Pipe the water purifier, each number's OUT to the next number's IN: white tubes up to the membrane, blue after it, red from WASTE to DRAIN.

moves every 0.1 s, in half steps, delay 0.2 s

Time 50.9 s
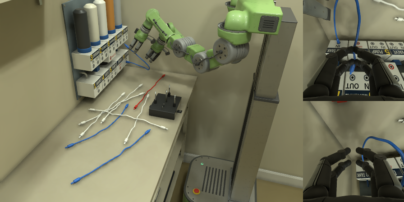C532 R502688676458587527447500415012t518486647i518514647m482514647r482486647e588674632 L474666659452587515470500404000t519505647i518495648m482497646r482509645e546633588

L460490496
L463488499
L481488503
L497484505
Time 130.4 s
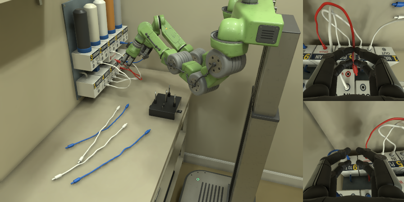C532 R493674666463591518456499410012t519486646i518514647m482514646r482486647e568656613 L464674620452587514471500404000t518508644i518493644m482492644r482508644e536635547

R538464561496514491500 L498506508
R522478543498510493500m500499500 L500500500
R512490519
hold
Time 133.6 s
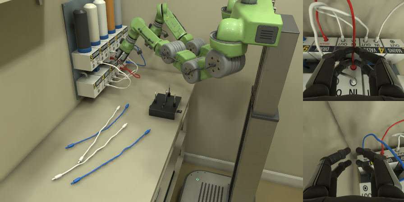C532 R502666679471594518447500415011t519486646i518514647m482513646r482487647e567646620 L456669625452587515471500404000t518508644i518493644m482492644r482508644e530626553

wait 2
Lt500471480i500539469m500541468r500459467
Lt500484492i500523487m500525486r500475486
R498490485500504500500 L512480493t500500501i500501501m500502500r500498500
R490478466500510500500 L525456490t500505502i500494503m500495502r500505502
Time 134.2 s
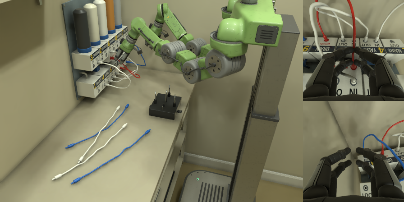C532 R502666680471594518447500415011t519486646i518514647m482513646r482487647e567646621 L456669626453587515470500404000t518508644i518493644m482492644r482508644e530626553

R480466439500518500500 L532444479500496498500t501506503i500492503m500495502r500506502
R471456418500526500500 L528448464499488496500t501505502m500494502r500507502
R466462407500530498500 L516454444500480494500t500502501i500497501m500497501r500503501
R464472406500528498500 L507462423499472489500t500499499
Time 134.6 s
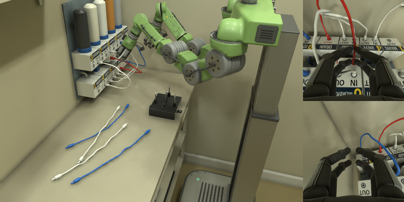C532 R499662672473594521439500421011t519486646i518514647m482513646r482487647e565644615 L461661623453587514472500404010t518513647i518487646m482486647r482512647e533625551

R467484411500528500500 L500472405497468487500t500499499i500501500
R470490416500526500500e484486459 L494480393497468487500m500502500e492494482
R472496416498526500500 L491492388499468487500m500502499
R476498417498524501500 L488498385499468489500m500502499
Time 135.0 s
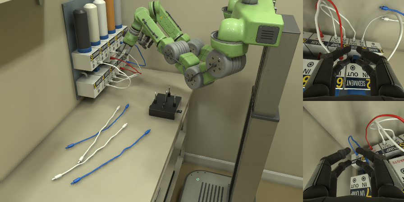C532 R492657653478594527424501435011t519486646i518514647m482513646r482487647e561642605 L462654607457590505491501400011t519514646i518486647m482484647r482514647e532624545

R477506414500524502500 L486508385499470489500
R480508410500526502500 L482512386499470489500m500501500
R483516405498526501500 L479522389501470488500
R488522400497526503500 L478530391501468488500
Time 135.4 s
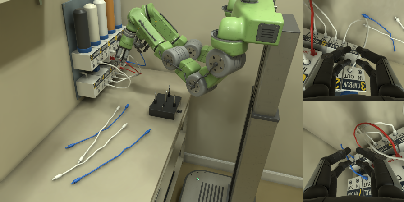C532 R486657636483594530413500450011t519486646i518514647m482513646r482487647e558641597 L459655584464593496512501401011t519514646i518487647m482486647r482514647e530628534

R498530394497526503500 L478536393501466490500
R509536393497524505500 L477542397501466490500
R517540393496522507500 L477546403503466488500
R519542393495522505500 L478550410505466489500
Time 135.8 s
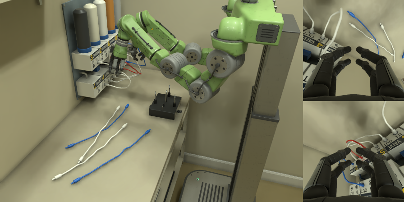C532 R484663615487594531405497468011t519486646i518514647m482513646r482487647e559645587 L455661562473596491535500406011t519514646i518487647m482486647r482514647e528633524

R515542394493524502500 L478550416504466491500
R507540392492524500500 L479554420504466491500
R496540394492524500500 L479554422506466493500
R481540396492526500500 L478556424506466493500
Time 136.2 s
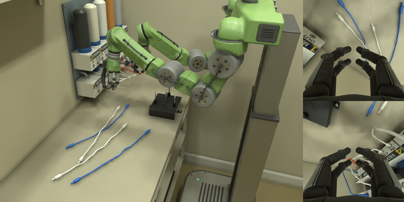C532 R487672592488595530401493485011t519486646i518514647m482513646r482487647e562648579 L450672543483598489556500417011t519514646i518487647m482486647r482514647e524639515

R456540406490528498500 L478556424506466493500
R430538420489528495500 L478558424508466494500e485504461
R411532444488528497500 L478560424508466494500
R405524467488526497500 L479558429508466494500
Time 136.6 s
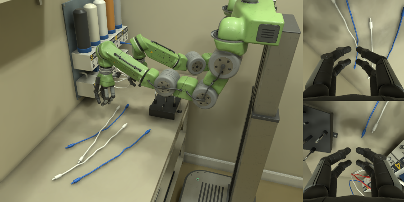C532 R481680571496596527400495504011t519486646i518514647m482513646r482487647e551648571 L445684527491599490575500434011t519514646i518487647m482486647r482514647e520643508

R405520484488524499500 L479556429507466496500
R415516495490522499500 L480558427509466496500
R436510500491516502500 L480558427509466498500
R467500502 L485550436509470498500
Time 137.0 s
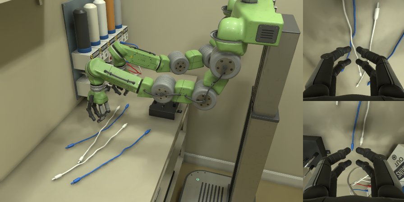C532 R462687564505598520403500524011t519486646i518514647m482513646r482487647e530642568 L440697512498600495589499455011t519514646i518487647m482486647r482514647e516648500

L491534454506478500500
R502496507497500503500 L497514479
L501502496
hold
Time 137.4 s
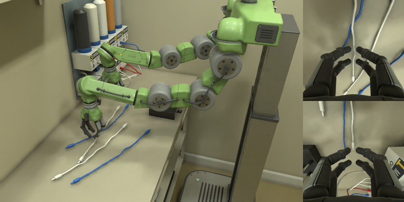C532 R455688563506598518404500529011t519486646i518514647m482513646r482487647e527638568 L437707501501600500596499472011t519514646i518487647m482486647r482514647e514651495

hold
hold
hold
R508496502 L504496501
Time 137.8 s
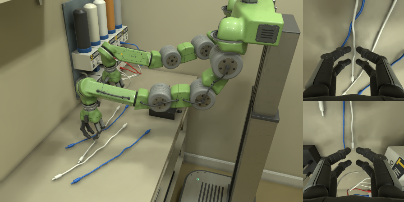C532 R455688564505599516404500529011t519486646i518514647m482513646r482487647e527638568 L436707500500600500596500473011t519514646i518487647m482486647r482514647e514651494

R509496504 L505496503
hold
hold
hold
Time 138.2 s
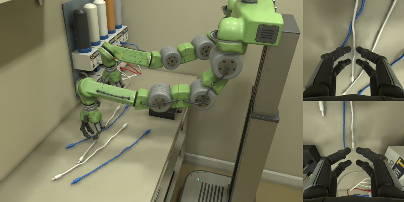C532 R455688564505599516404500529011t519486646i518514647m482513646r482487647e527639569 L437707500500600500596500472011t519514646i518487647m482486647r482514647e514652494

hold
B500504500
B500514500
B499528500
L501500494 B499538500
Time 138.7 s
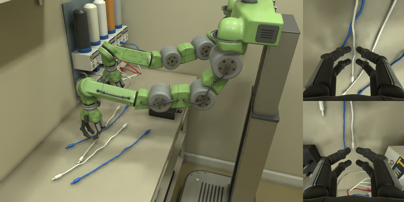C532 R455688564505599516404500529011t519486646i518514647m482513646r482487647e527639566 L436707500500600500596500472011t519514646i518487647m482486647r482514647e513652492

B499541500
B499536500
B499524500
hold
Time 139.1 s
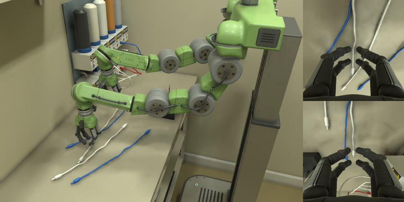C532 R451687550505599516404500529011t519486646i518514647m482513646r482487647e523639555 L433707487500600500596500472011t519514646i518487647m482486647r482514647e510652481

hold
hold
R507496504
hold
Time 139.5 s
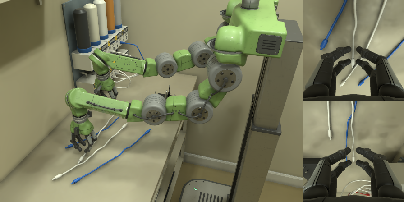C532 R450688545505599516404500529011t519486646i518514647m482513646r482487647e522639550 L431707482500600500596500472011t519514646i518487647m482486647r482514647e509652475

hold
hold
hold
hold
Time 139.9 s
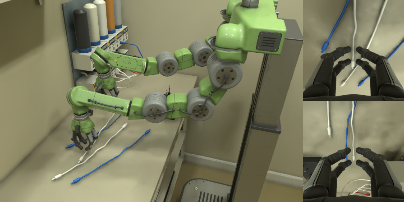C532 R450687545505599516404500529011t519486646i518514647m482513646r482487647e522639549 L431707481500600500596500472011t519514646i518487647m482486647r482514647e508652475

hold
R511518515495500503500
R513540528489500503500
R518564544484500504500
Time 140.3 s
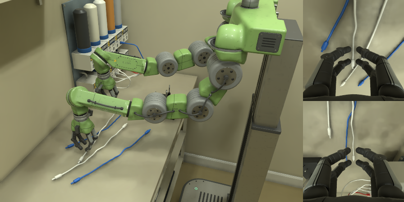C532 R450688545505599516404500529011t519486646i518514647m482513646r482487647e522641550 L431707482500600500596500472011t519514646i518487647m482486647r482514647e508652475

R517570554482500506500
R520570551482500506500
R515552539484500504500
R511528521
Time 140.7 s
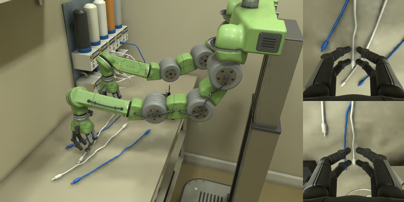C532 R452699552502600507404500529011t519486646i518514647m482513646r482487647e527651557 L431707481500600500596500472011t519514646i518487647m482486647r482514647e508652475

R504508507498500501500
R504500501
hold
R503500503 L502502500
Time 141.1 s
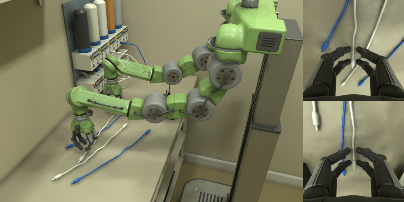C532 R454707558500600500404500529011t519486646i518514647m482513646r482487647e530657561 L431707481500600500596500472011t519514646i518487647m482486647r482514647e508652475

R504520509500498500500 L499520496
R505540512500494500500 L496538493
R506544510 L498540493
R503530505 L500528498
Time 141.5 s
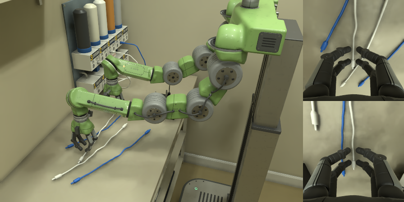C532 R454710558500600500404500528011t519486646i518514647m482513646r482487647e531658562 L431710480500600500596500472011t519514646i518487647m482486647r482514647e508653475

R504514501 L502514500
hold
Lr500499500
L504504501
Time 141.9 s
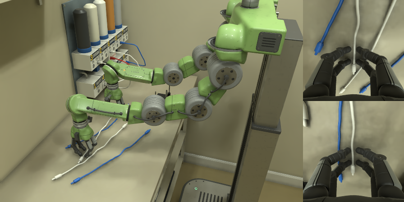C532 R454715559500600500403500526011t519486646i518513646m482513646r482487646e531659562 L430715480500600500596500472011t519514646i518487647m482487647r482514647e507654474

Rt500502500i500498500m500498500r500502500 Lt500498500i500503500m500503500r500497500
Rt500504500i500495500m500496500r500504500 Lt500496500i500505500m500505500r500495500
Rt500504500m500496500 Lt500496500i500505500m500505500r500495500
Rt500504500i500495500m500496500r500504500 Lt500496500i500505500m500505500r500495500
Rt500504500i500495500m500496500r500504500 Lt500496500i500505500m500505500r500495500
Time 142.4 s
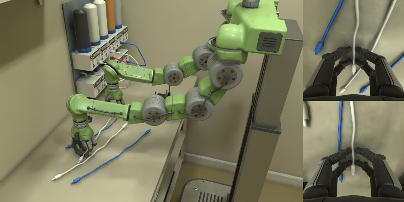C532 R454715559500600500403500526004t519490646i518510646m482510646r482490646e531659562 L430715480500600500596500472003t519510646i518491647m482490647r482510647e507654474

Rt500505500i500495500m500495500r500505500 Lt500495500i500506500m500506500r500494500
Rt500506500i500494500m500494500r500506500 Lt500494499i500507499m500507499r500493499
Rt500507499i500493499m500493499r500507499 Lt500493499i500508499m500508499r500492499
Rt500502499i500497499m500492499r500508499 Lt500490495i500514493m500515493r500485493
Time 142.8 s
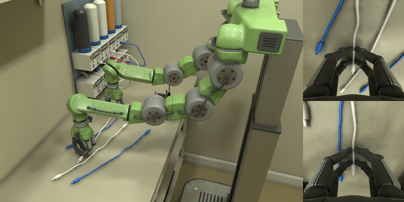C532 R454714559500600500403500526002t519491648i518509648m482510648r482491648e531659562 L430714480499600500596501472001t519509648i518492648m482491648r482510648e507654474

Rt500513494i500484492m500484492r500516492 Lt500474485i500536477m500536477r500464477
Rt500528484i500463476m500463476r500536476 Lt500462472i500551455m500551456r500449456
Rt500540471i500449455m500450455r500550455 Lt500459467i500554447m500554448r500446448
R504504499t500542467i500446449m500447450r500553450 L506504501t500459468
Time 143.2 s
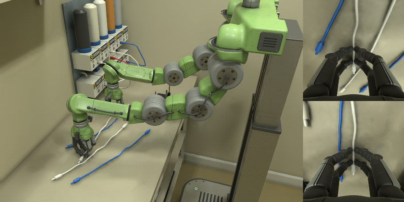C532 R454714559500600500403500526001t519492648i518509648m482509648r482491648e531658562 L430714480499600500596501472000t519507647i518492648m482493648r482509648e507654475

R511482499504496499500 L507486506498506500500i500554448r500446449
R522454495509490496500 L511462515496514501500
R539424491520480495500 L514444533491528504500
R559412488526472494500 L523444549488538505500
